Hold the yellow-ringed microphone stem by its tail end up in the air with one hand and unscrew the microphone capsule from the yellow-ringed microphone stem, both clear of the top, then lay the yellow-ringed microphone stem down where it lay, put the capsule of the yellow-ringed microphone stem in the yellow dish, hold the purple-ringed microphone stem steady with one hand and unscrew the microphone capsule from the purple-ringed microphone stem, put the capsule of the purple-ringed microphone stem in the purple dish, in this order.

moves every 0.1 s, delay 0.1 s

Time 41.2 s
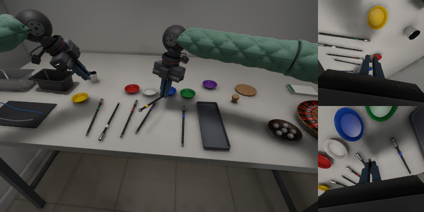C539 R507604387488598487588505452007e627548337 L430585395534592520498479598011e320545297

R514517485509486493500 L478519505491505517500e512489524
R511517487508488494500 L478516505492504516500e512489522
R508515491506491496500 L479518504492505515500e512491522
R505514495503495498500 L482518503494504513500e511492519
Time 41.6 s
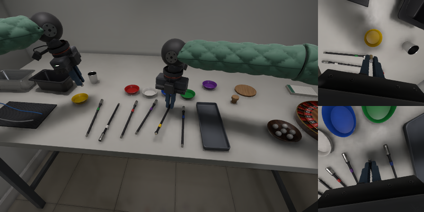C539 R512612381498600498596501471007e630548335 L420594397512599506509493599011e324541305

R502509497501498499500 L488521502496503509500e509497516
R501505498 L493522501498502505500e507500512
L498518499499500502500
R501499499501500500513 L501511499500500501500
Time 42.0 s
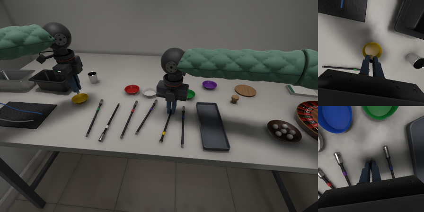C539 R513616381500600499597500474007e630549335 L415604398501600500513500599011e326541308

L501504499
hold
R500499499
hold
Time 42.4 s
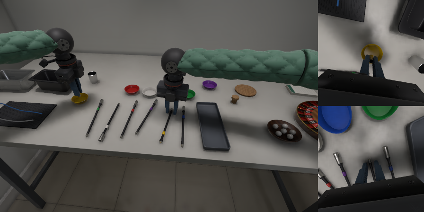C539 R513616381500600500597500474020e630549335 L415606398500600500513500599011e326541308

hold
hold
hold
L500498499
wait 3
R501493499 L500501499
R501485499 L500504500
R500473498 L500508500
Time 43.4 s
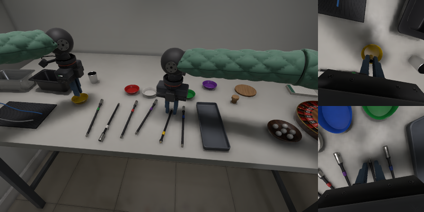C539 R513614381500600500597500474020e631548335 L414607398500600500513500599011e326541308

R497466496500500500503 L501510500
R489470490500501500500 L501509500
R480477482500502500506 L500506500500500500511
R470488474500502500500 L500502499
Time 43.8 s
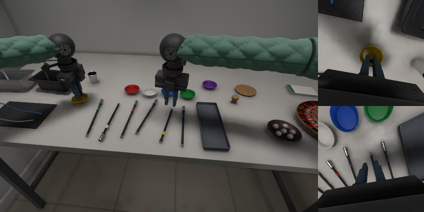C539 R509602378500600500596500473026e628542336 L414611399500600500513500599011e326542309

R462495468500503500503e470495515
R459498466500503500500
R458499465500503500500
R464504468499503500500
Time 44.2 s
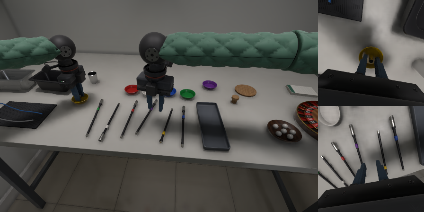C539 R493600364500600501595500469029e615540342 L414612399500600500513500599022e326542309

R471509474 L501497499
R483517484500501501500 L501492499
R492522492 L502485498
R498520496 L505475495499500497500
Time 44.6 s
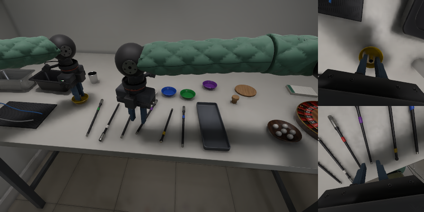C539 R483606355500600500594500466029e608544345 L415610399500600500513500599022e327542309

R500512498e496508502 L510466490498500494503
R500505499 L515461483496500489500
L521460479494500486504
L523460476493500484500e497498494
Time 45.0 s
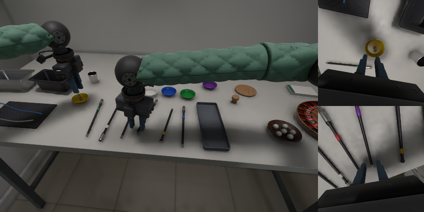C539 R482612355500600500594500466029e607545345 L420596394512599496513503599026e325542305

L525461476492500483500e497497494
L525460475492500482500
L525459474492500482504
L525458474493500482500
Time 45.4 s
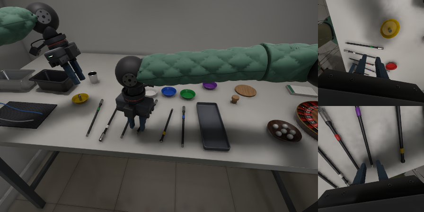C539 R482612355500600500594500466029e607545345 L430580384536592486515510598030e322542301

L525458475493500482500
L524460476492500483500
R501499499 L522463478493500485500
L517472483495500488500
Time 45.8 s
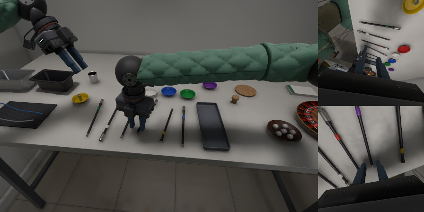C539 R482611355500600500594500466029e608545346 L440562374558578477518515597030e321543299

L510482489497500492500
L505491494498500496500
hold
hold
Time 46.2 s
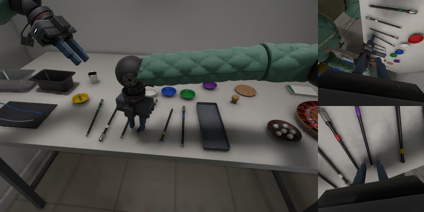C539 R482612355500600500594500466029e608545346 L444556370565571474519517597030e321543298

hold
R501500499
R501503499500500500493
R501506499
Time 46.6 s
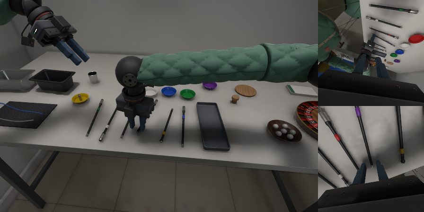C539 R482612355500600500594500466029e608546346 L444556370565571474520517597030e321543298

R500508499500500500491
R500507499
R501504499
hold
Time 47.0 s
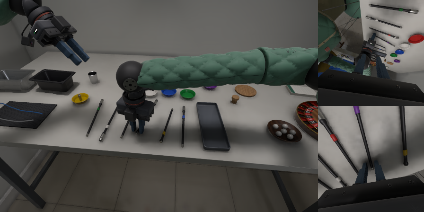C539 R482616355500600500594500466020e607548346 L444556370565571474520517597030e321543298

hold
R500499498500500500480
hold
R501499499
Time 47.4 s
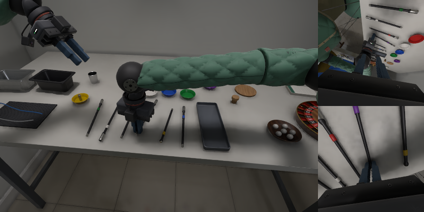C539 R482616355500600500594500466007e607548346 L444556370565571474520517597030e321543298

R501499499
R501498499 L501498499502503499500
R501495499501500500500 L501498499515517494500e502498504
R500491499501499500500 L501498498529531488500
R500487500503495501500 L501498498534537486500
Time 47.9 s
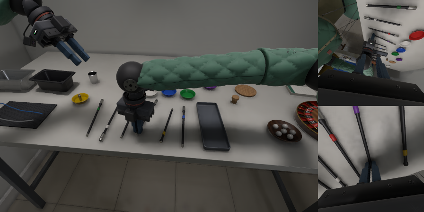C539 R482615355500600500594500467007e607547346 L444556370565571474537500593030e321544298

R500486500505491502500 L501498499535539486500
R500488501507488503500 L501498499536540485500e502499504
R499491501508485504500 L501499498536539485500
R499492501509484504500 L500499498537540485500
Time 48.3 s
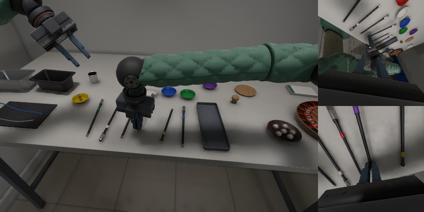C539 R482610356496600508598506481007e610545344 L444556370565571474574449544030e321544298

R499492501509485504500 L501498499536539486500
R499492501509484504500e510497496 L501498499536540485500
R499492501509484504500e509499496 L501498499535540485500e502498504
R499492500509484504500e510503496 L500499499536540485500
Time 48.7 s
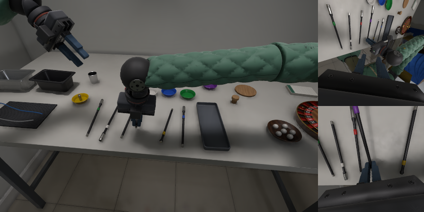C539 R481607357486597519599512507007e615543343 L444556370565571474562430465030e321544298

R499492500509485504500e511504496 L501498499536539486500
R499492500509485504500e510505496 L501499498535539486500
R498491500509484504500e512504495 L501498498536539485500
R498492499509484504500 L501499499536539485500
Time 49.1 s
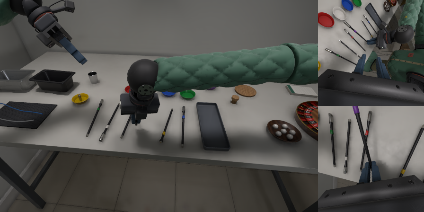C539 R480605357475593527594516532007e620544340 L444557370565571474510458410030e321545298

R498492500509484504500 L500499499536540485500
R498491500508484504500 L501497499535539486500
R499492499509484504500 L501499498536539485500
R499491499509485504500 L501498498536539485500e501499502
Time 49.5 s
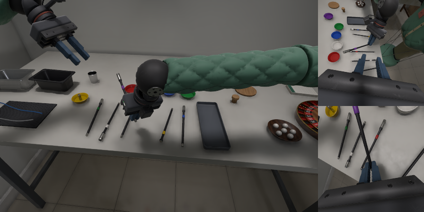C539 R479601357463588531582515556007e626545338 L444556370565571474451513414030e321546299

R499491499509484504500 L500498499537540485500
R499491499509484504500 L501498499536540485500
R498492499509484505500 L501499499536540485500
R498492499508484504500e511505494 L501498499536539485500
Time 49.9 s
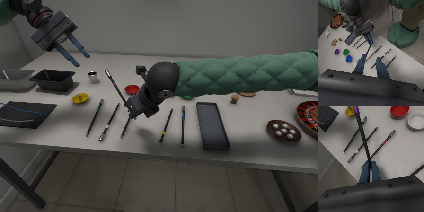C539 R478598357450581532565510575007e632548335 L444556370565571474424560474030e321547299

R499492498509484504500e511502493 L501498498534537486500
R499491498509485504500e512503493 L501498498521523491500
R499493498508486504500 L500499499507508497500
R499492499505490503500
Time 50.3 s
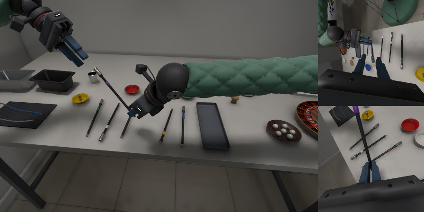C539 R477595357438573529545503589007e637548331 L444556370565571474436570532030e321547299

R500496499503494502500
R500497499502497501500 L501499498
hold
hold
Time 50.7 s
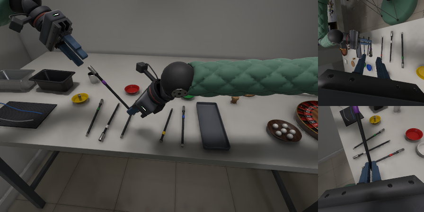C539 R477594357434571526537500593007e638549331 L444556370565571474436570532030e321547299

hold
L504501498500500500497
R501499498 L507504496
L511509495
L513512494501500500494
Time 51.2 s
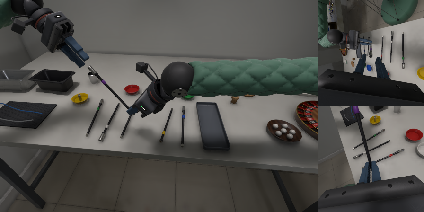C539 R477594357434571526537500593007e638549331 L446558370565571474436570532027e321547300

L512510494
L508506495
L504502497
hold
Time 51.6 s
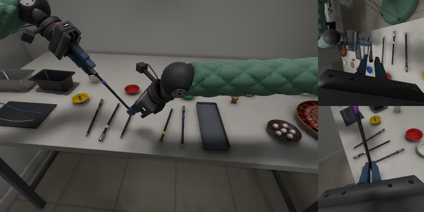C539 R477594357434571526537500593007e638549331 L450562368565571474436570532021e321548300

hold
L501498499500500501479
hold
hold
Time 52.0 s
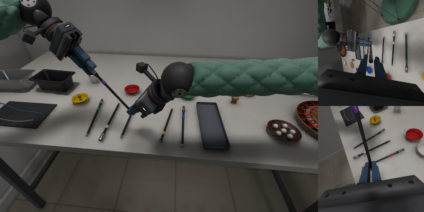C539 R477594357435571526537500593007e638549331 L450562368565572474436569532011e322548301

hold
L500499499492490503500e501497501
L500498499478475509500
L500498499468464513500
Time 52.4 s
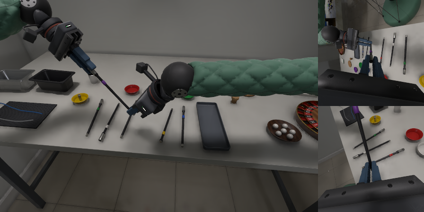C539 R477594357434571526537500593007e638549331 L450562368565572474428569510011e321547300

L501498499464460515500
L501498499464460515500
L501498499465461515500e502495503
L500498498465461515500
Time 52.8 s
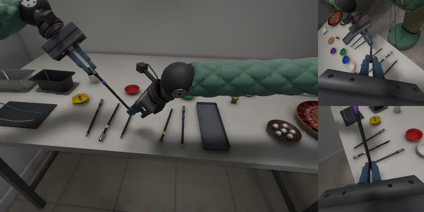C539 R477594357434571526537500593007e638549330 L450562368565572474433537435011e321546300

L500497498464460515500
L500498499464460515500
L500498499464460515500
R501499499 L500498499464460515500
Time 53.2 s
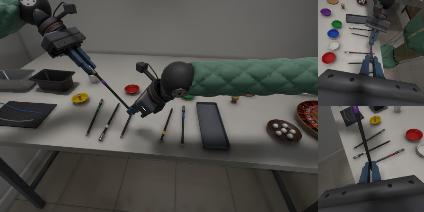C539 R477594357434571527537500593007e638549331 L450562368565572474483481403011e321545300

L500498499465460515500e501496502
L500498499465461515500
L500497499465461515500
L500498499464460515500
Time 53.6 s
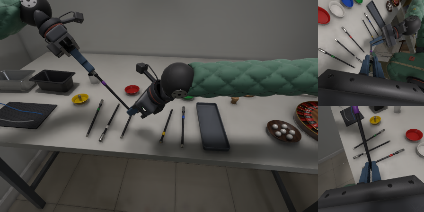C539 R477594357434571526537500593007e638549331 L450563368565572474543437435011e321545300

L500497499464460515500
L500497499464460515500e501494501
L500497499465461515500
L500497499464459516500
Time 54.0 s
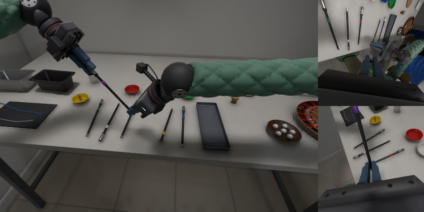C539 R477594357434570527537500593007e638549331 L450562368565572474576435509011e321543300

L500497499464459515500
L499497499465460515500
L499497499465461515500
L500497500464460515500
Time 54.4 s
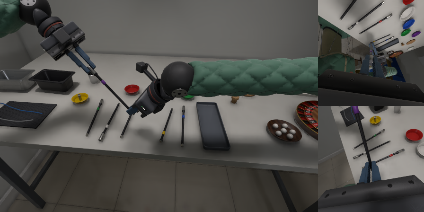C539 R477594357434571526537500593007e638549331 L449562368565572474558476578011e321543299

L500497500464460515500e501495502
L500497499464460515500
L500497499465461515500
L499497499472469512500
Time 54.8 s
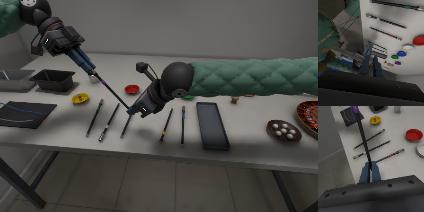C539 R477594357434571526537500593007e638549331 L450562368565571474502533594011e321542299

L499497499487485506500
hold
hold
hold
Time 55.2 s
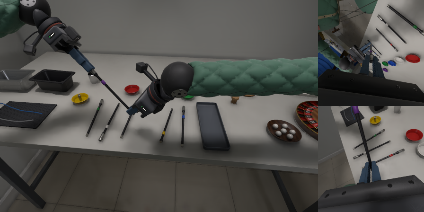C539 R477594357434571526537500593007e638549331 L449562368565571474487544589011e321542299

L501498499501501500510
L502499499501501500509
hold
L501498499503503499500
L501498499515517494500
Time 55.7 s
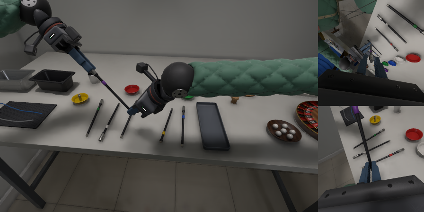C539 R477594357435571526537500593007e638549331 L450562368565571474490542590020e321542299

L501498499528532488500e502497504
L501499498535538486500
L501498498536539485500
L500499498536540485500
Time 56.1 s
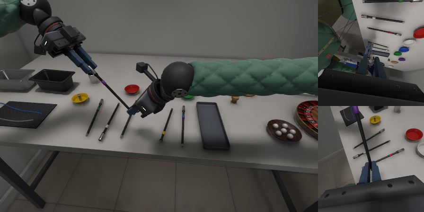C539 R477594357435571526537500593007e638549331 L450562368565571474543494590020e321542299

L500499499536540485500
L501498499535539486500
L501498499536539486500e503498505
L501498499536540485500
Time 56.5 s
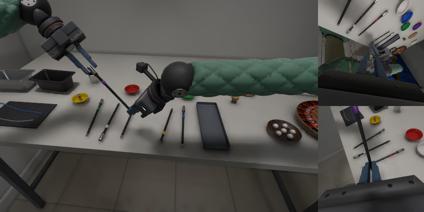C539 R477594357435571526537500593007e638549330 L450562368565572474575445535020e321543300

L501498499536540485500
L501499499535539486500
L500499498536540485500
L500498498536540485500
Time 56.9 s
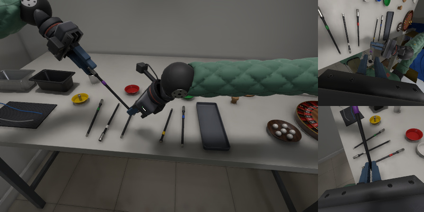C539 R477594357434571526537500593007e638549331 L450562368565572474558431456020e321545300

L501498499536540485500e502499504
L501498499536540485500
L501498499536540485500
L501499499537540485500
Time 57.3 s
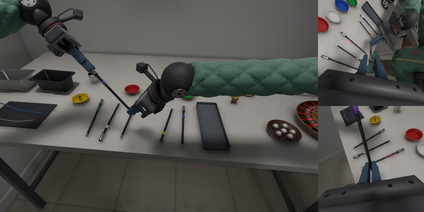C539 R477594357434571526537500593007e638549331 L450562368565571474502464407020e321545300

L501498499536539486500
L500499498536539486500e501499502
L501499498535539486500
L501498498535539485500
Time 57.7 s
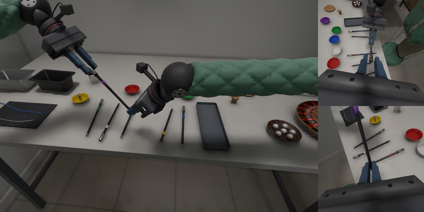C539 R477594357434571526537500593007e638549331 L450562368565572474445520419020e321546300

L501498499536540485500
L500498499536540485500
L501498499533537486480
L501499499520521492500
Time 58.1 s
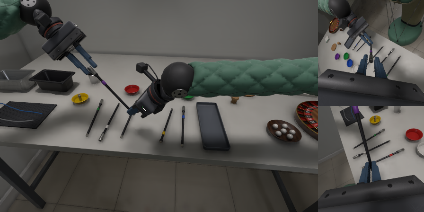C539 R477594357435571526537500593007e638549331 L450562368565571474424563482020e321547301

hold
hold
L501498498497497501500
L501498498485483506500e502497503
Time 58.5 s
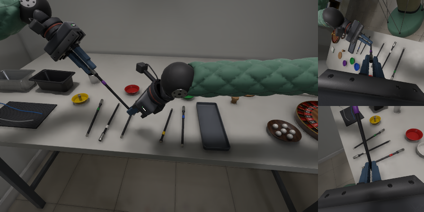C539 R477594357434571526537500593007e638549331 L450562368565572474424564488011e321547300

L501498499471468512500
L500498499465462514500
L500498499465461515500
L500497499465461515500e502496503
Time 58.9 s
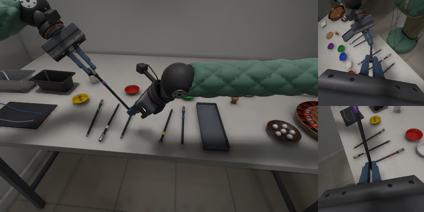C539 R477594357434571526537500593007e638549331 L450563368565572474439529426011e321547300

L501497499465461514500
L501497499464460515500
L500498499465461515500
L500498499465460515500
